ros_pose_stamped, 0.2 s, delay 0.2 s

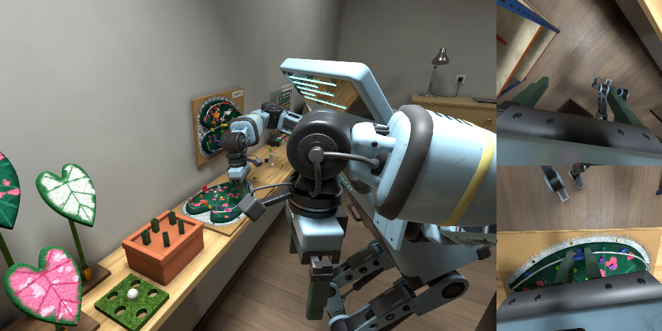R 480 -140 884, -19 7 -98, 32 95 0, 21. L 406 439 1081, 0 0 -100, 0 -100 0, 110. Base. Camera 502 732 1390, -4 -91 -41, -100 4 0
right_pose: {position: {x: 0.4803, y: -0.1398, z: 0.8843}, orientation: {x: -0.163, y: -0.982, z: -0.017, w: 0.097}}
right_gripper: {position: 0.0206}
left_pose: {position: {x: 0.4064, y: 0.4392, z: 1.0806}, orientation: {x: -1.000, y: -0.001, z: 0.000, w: 0.000}}
left_gripper: {position: 0.1100}
base: {forward: 0.0000, left: 0.0000, turn_left: 0.000}

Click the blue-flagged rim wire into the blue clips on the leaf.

right_pose: {position: {x: 0.4797, y: -0.1405, z: 0.8715}, orientation: {x: -0.167, y: -0.981, z: -0.014, w: 0.102}}
right_gripper: {position: 0.0000}
left_pose: {position: {x: 0.4065, y: 0.4392, z: 1.0805}, orientation: {x: -1.000, y: 0.000, z: 0.000, w: 0.000}}
